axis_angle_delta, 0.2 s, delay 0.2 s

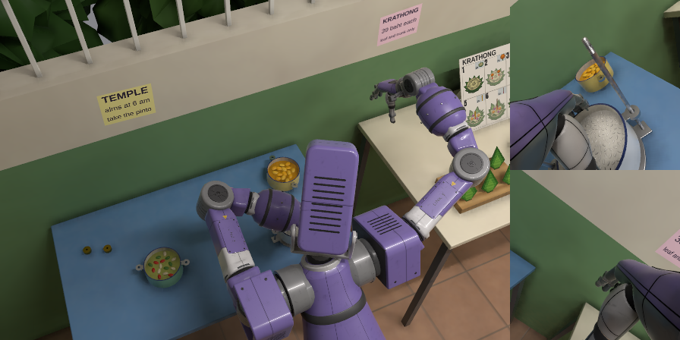R 544 -466 294, 0 0 -100, 100 0 0, 96, tips 15 -12 123, 21 106 124, 4 106 125, -13 107 122. L 387 -83 53, 3 0 -100, -100 2 -3, 96, tips 16 13 121, 21 -114 118, 4 -115 119, -13 -112 118. Base. Camera -403 379 1502, 57 -23 -79, -40 -92 -2

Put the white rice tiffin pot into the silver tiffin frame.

right position: 0.0 0.0 0.1; thumb: 0.0 0.0 0.0; index: 0.0 0.0 0.0; ring: 0.0 0.0 0.0
left position: 0.0 0.0 -0.5; rotation: 0.27 -0.70 0.66 0.1; thumb: -0.2 -2.3 0.3; index: -0.1 1.2 0.4; middle: 0.1 0.7 0.1; ring: 0.1 0.4 0.2
base: 0.0 0.0 0.0
